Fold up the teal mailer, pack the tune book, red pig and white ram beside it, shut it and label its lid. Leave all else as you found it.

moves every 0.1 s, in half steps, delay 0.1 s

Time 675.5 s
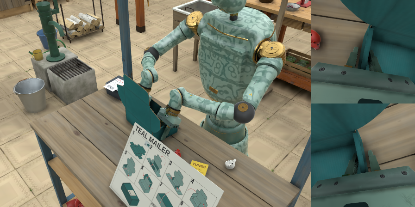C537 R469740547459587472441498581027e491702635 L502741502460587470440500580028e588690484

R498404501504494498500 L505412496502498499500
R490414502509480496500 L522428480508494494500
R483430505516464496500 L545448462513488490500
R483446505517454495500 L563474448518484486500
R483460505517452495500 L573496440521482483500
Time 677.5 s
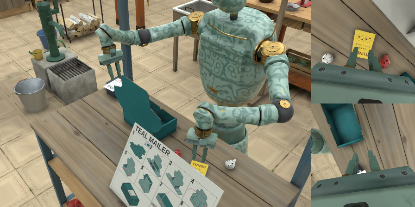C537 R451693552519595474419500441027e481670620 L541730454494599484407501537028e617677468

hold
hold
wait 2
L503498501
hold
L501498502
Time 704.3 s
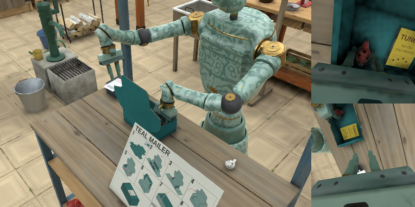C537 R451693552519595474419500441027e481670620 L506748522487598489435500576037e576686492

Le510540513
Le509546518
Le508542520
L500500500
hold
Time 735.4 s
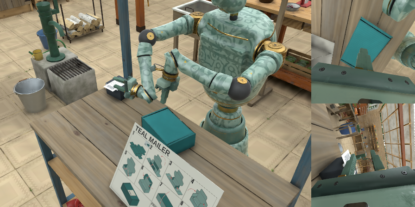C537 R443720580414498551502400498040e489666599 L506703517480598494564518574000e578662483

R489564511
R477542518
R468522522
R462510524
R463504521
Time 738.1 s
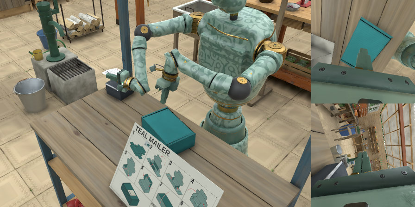C537 R433707586413498550502400499000e482659612 L506703517480598494564518574000e578662483

hold
hold
hold
hold
hold
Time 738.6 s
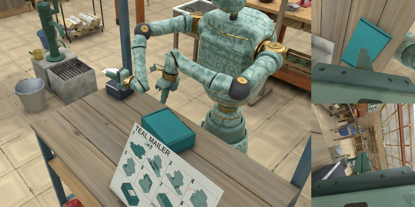C537 R433707586413498550502400498000e482659612 L506703517480598494564518574000e578662483

R502498499
hold
hold
hold
R532504467498488490500
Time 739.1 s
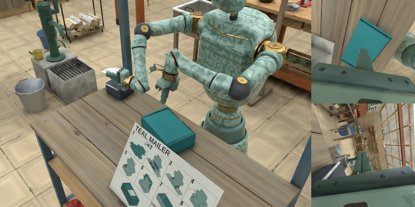C537 R433707586413498550502400498000e482659612 L506703517480598494564518574000e578662483

R566510434494476479500 L501500502
R578510422493472477500
R578510422495472478500
R578510421497470482500 L500500500
R578510421496468484500
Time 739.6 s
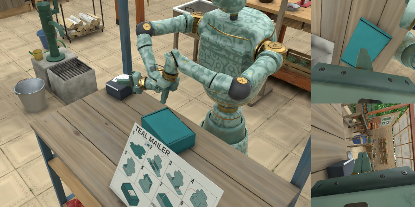C537 R453710566405517526482402501000e486655605 L506704517480598494564518574000e578662483

R580510420495466487500 L500500500
R578508421495466489500 L501500502
R578508422497466493500
R580506422497464497500e519524468
R580504420496464500500 L502502499
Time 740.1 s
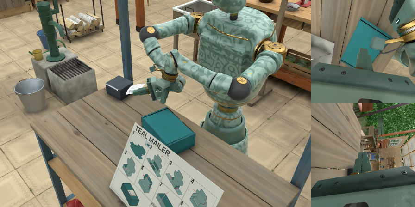C537 R475712543404526493474403497000e491658595 L506704517480598494564518574000e578662483

R580504420494464502500
R580504420493464505500
R580504422494466507500
R582502421494466511500 L501500502
R582502421493466514500
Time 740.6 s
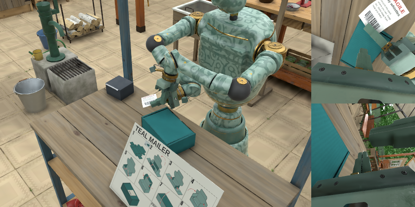C537 R498714521410520461481402494000e501665584 L506704517480598494564518574000e578662483

R580500422492468516500
R583500423491468519500e552534464
R583500423489470522500e551550472 L501500502
R578500431489474522500e551548477 L501502502
R548498459495484515500e531526485
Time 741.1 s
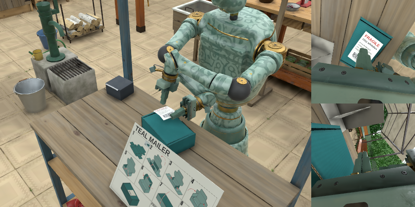C537 R520714500423500437500400501000e515675574 L506705517480598494564518574000e578662484

R516498487
R500500500498498501500
hold
hold
R500498500
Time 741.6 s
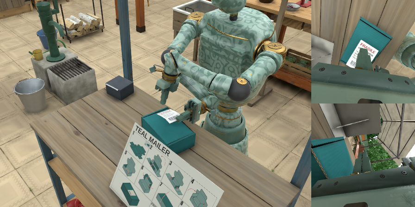C537 R522714498424498435502400502000e516676573 L506705517480598494564518574000e578663483

hold
hold
R498500501
hold
hold
hold
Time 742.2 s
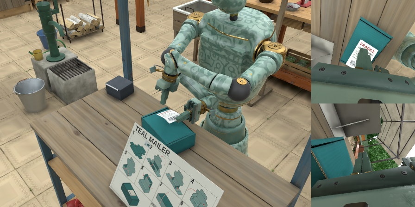C537 R522714498424498435502400502000e516676573 L506705517480598494564518574000e578663483

R500518504e499518507 L501522502
R497536508500498500500e497536514 L500548504
R495544509e498542516 L500558504
R495540509e500540515 L500556504
R498524505e500524511 L500552504
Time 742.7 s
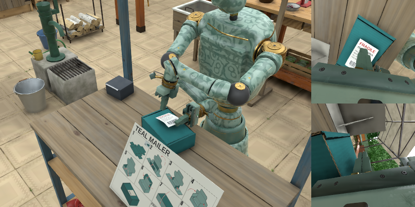C537 R521722500425498434502400502000e516685576 L506717517480598494565518574000e578671484

Re500506504 L500550504
L501546502
L501542502
L501532502
L501522502
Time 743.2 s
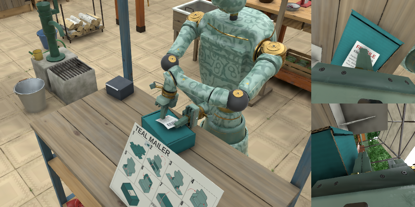C537 R521724500425498434502400501000e516686577 L506729518480598493565518574000e579678486

hold
L501506502
hold
hold
R504490498501498502514 L501506502
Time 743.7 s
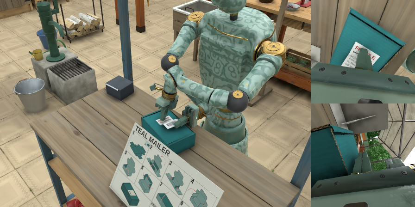C537 R520724500425498434501400502000e516686577 L506730518480598493565519574000e579679486

R503486497e493502505 L501508502
R501490497e494508507
R504496498e500510504
R523496493e513520501
R543492493e523528499
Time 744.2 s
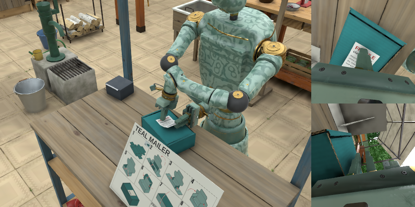C537 R523721499425498434502400501014e517688578 L506730518480598493565519574000e579679486

R555482518
R561472544 L500504500
R558454552 L503492497
R551440544 L507480491
R530458526e507528517 L518482471
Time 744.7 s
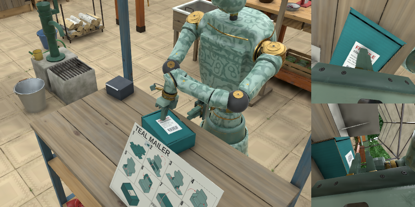C537 R538712508425498433501400501014e519698582 L506728517480598494565518574000e580678485

L527494456
R501496502 L522512465
R500498500 L510524483
L503516497
L502504499
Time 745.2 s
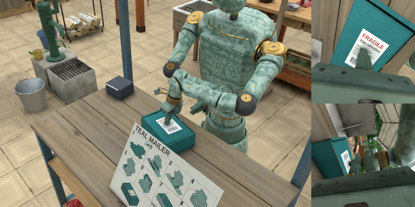C537 R539709509425498434502400501014e519700584 L510730510479598494564518574000e586679481

L503492497
L509480490
L519482473
L526496459
L521512468
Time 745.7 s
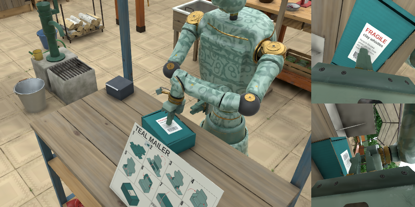C537 R539709509425497434502400501014e519700583 L514727504480598493564518574000e591677477

L509522485
L503518497
hold
hold
hold
R500500500
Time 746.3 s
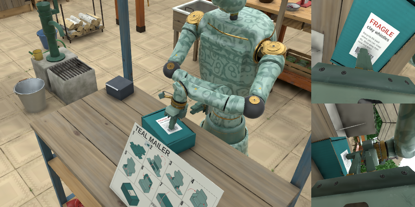C537 R539710509425497434502400501014e519700584 L515730502480598494564518574000e592679477

hold
R502502499
hold
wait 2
R500498500500500500540 L502476499499500498540
R500498500500500500540 L504442498499500498540
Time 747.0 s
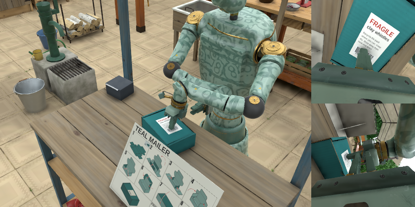C537 R540710509425497434502400501014e519700583 L516729502480598494565518574000e592678476

R500498500500500500540 L505412502500500500540
R503500501500500500536 L510400504500500500540
L512398504
L510404504
L506440504
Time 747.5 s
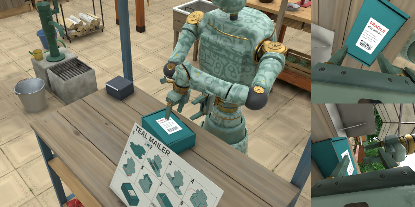C537 R540710509425498434502400501080e520700583 L517707502480598493564518574080e592664474

hold
hold
L500500500
hold
hold
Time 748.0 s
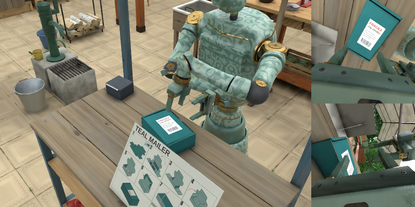C537 R540710509425498434502400501080e520700583 L518700503480598494565518574080e592659474

hold
hold
hold
hold
hold
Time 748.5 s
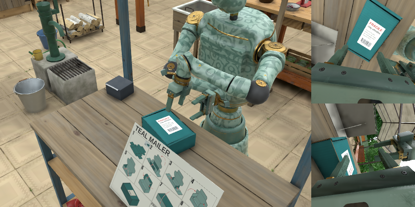C537 R540710509425498434502400501080e520700583 L518700503480598494565518574080e592659474

hold
hold
hold
hold
hold
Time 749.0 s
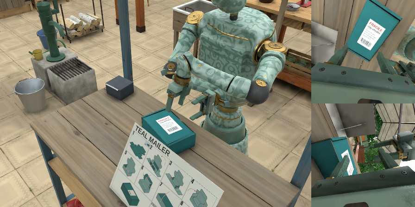C537 R540710509425498434502400501080e520700583 L518700503480598494565518574080e592659474

done
